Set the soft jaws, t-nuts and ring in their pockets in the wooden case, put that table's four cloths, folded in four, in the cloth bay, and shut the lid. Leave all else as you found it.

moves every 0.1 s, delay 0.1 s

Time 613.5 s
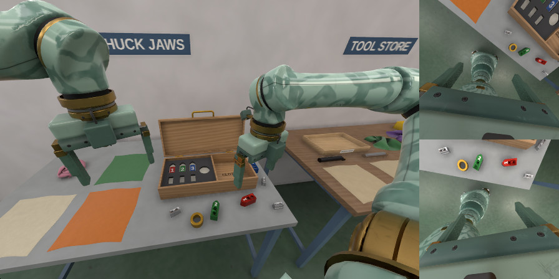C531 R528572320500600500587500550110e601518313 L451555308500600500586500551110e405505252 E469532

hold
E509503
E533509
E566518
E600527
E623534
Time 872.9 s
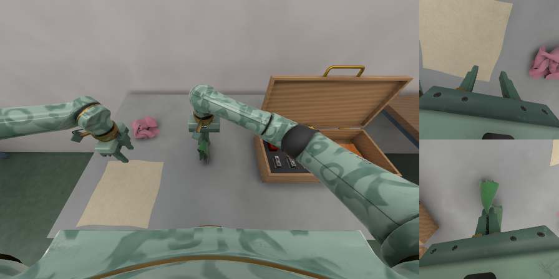C554 R494621337500600500400500508003e559574303 L419623320500600500502500600048e370541275 E500554

R511477494499517499500
R511478494499518499500e513486505
R511479494499518500500
R510481494500516500500
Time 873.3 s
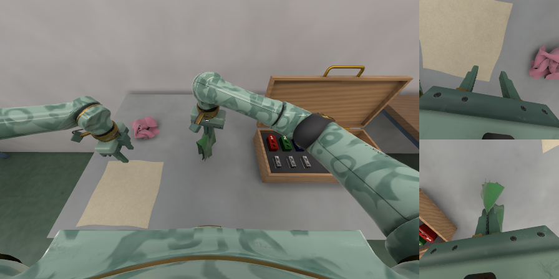C554 R498613335500600500404500529003e563569305 L419623320500600500502500600048e370541275 E500554

R509483495500515500500
R508486495499512500500
R506489496499508500500
R504493498499504500500
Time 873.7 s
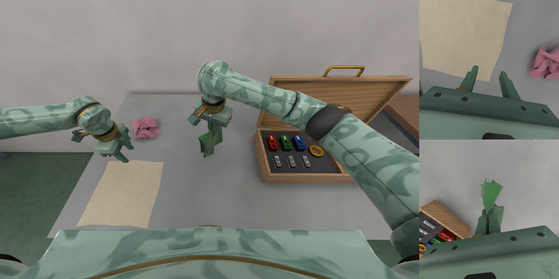C554 R502606333500600500412500548003e568563306 L419623320500600500502500600048e370541275 E500554

hold
hold
hold
hold
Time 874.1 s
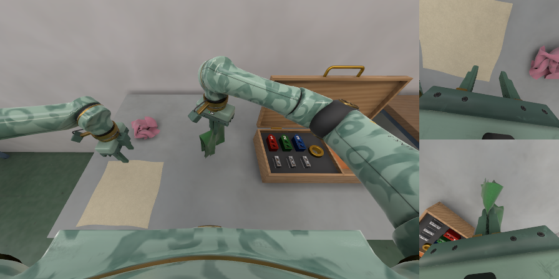C554 R503604333500600500414500551003e569561307 L419623320500600500502500600048e370541275 E500554

hold
hold
hold
hold
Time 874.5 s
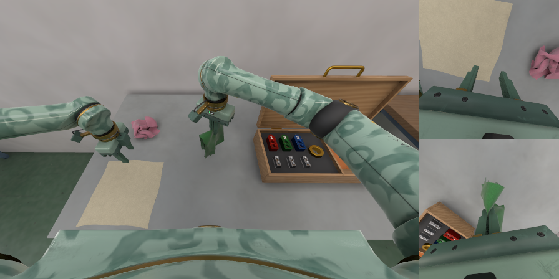C554 R503604333500600500414500551003e569562307 L419623320500600500502500600048e370541275 E500554

hold
hold
hold
hold
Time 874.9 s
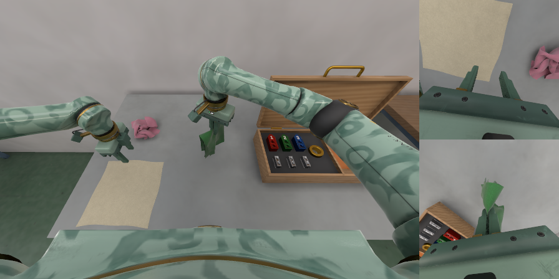C554 R503604333500600500414500551003e569562307 L419623320500600500502500600048e370541275 E500554

R500499499500501500500
R503498499501503500500
R507496499501506500500
R510495499500510500500
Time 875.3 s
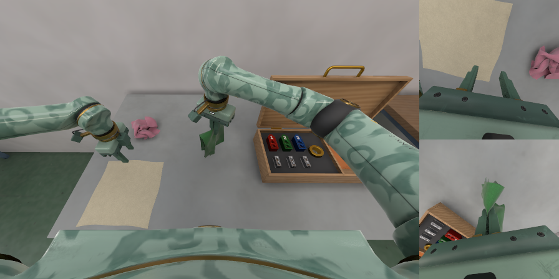C554 R503604332500600500416500554003e570561307 L419623320500600500502500600048e370541275 E500554

R512494499500513500500
R514493499500515500500
R515492498499517500500
R516491498499517500500
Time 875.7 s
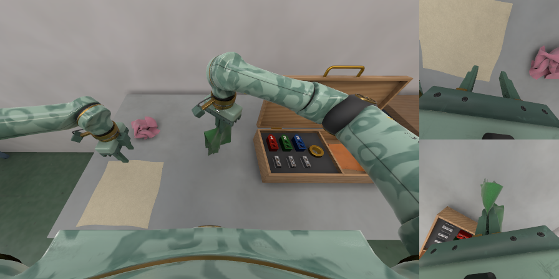C554 R509601332500600500428499569003e575558307 L419623320500600500502500600048e370541275 E500554

R517491498500517500500
R517491499500518499500
R517492498500518499500e514491497
R517492498500518500500
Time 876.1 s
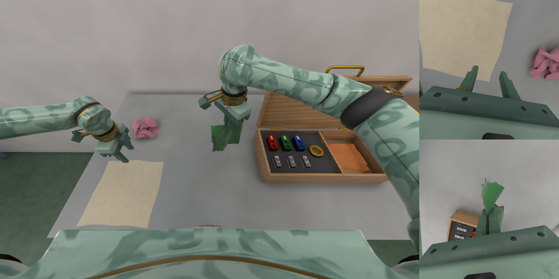C554 R516597332500600500448500585003e582553306 L418623320500600500502500600048e370541275 E500554

R516492499500517500500
R517492499500518500500
R517493498500518500500
R518495498499517500500
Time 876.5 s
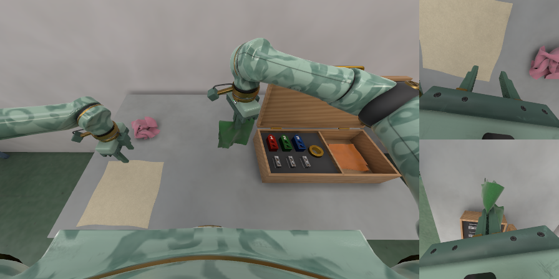C554 R523594331500600501475499597003e590548303 L419623320500600500502500600048e370541275 E500554

R518497498499517500500
R519498498500518500500
R519498499500518500500
R519499498500517500500
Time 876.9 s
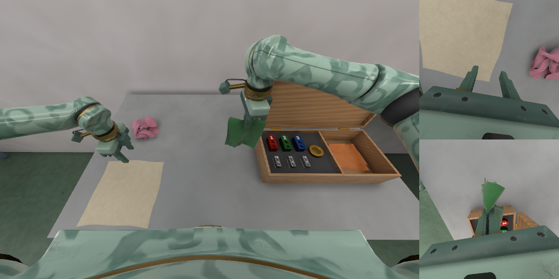C554 R531593330500600500501500600003e597545300 L419623320500600500502500600048e370541275 E500554

R519499498500517500500
R519499498500517500500
R519499498499518500500
R519499498499517499500
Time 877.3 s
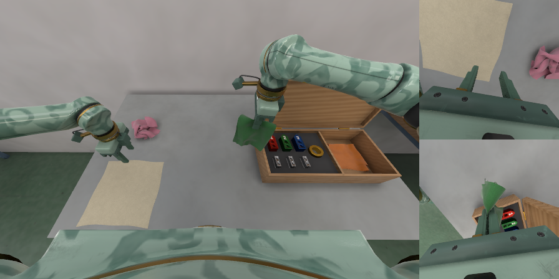C554 R538593330500600500523500597003e602543297 L418623320500600500502500600048e370541275 E500554

R519499499500517499500
R519499499500518500500e513500490
R519499498500518500500
R519499498500518500500
